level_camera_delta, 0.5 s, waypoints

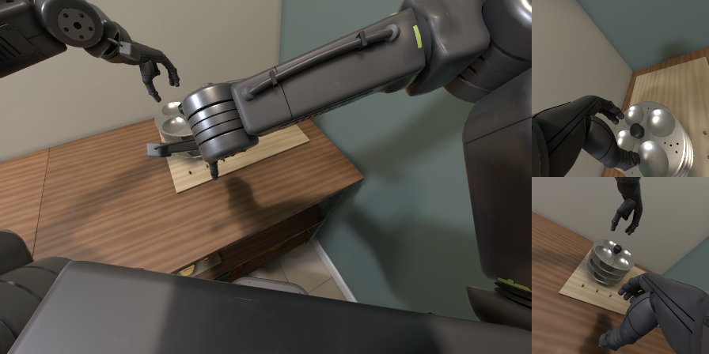R -110 319 253, -17 98 -4, -19 0 98, 64, tips 12 1 105, 18 77 105, 3 77 105, -11 78 102, -23 77 91. L -244 271 436, 0 100 1, -32 1 -95, 55, tips 13 -6 105, 20 -73 105, 5 -73 105, -9 -34 53, -19 -34 47. Base. Camera 502, 0 83 55, 100 0 0

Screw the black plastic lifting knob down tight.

R500500500500500500501t500500500m500500500r500500500l500502499 L499486488499500500501t499500500i500499500m500499500r500500502l501501503 B500500500
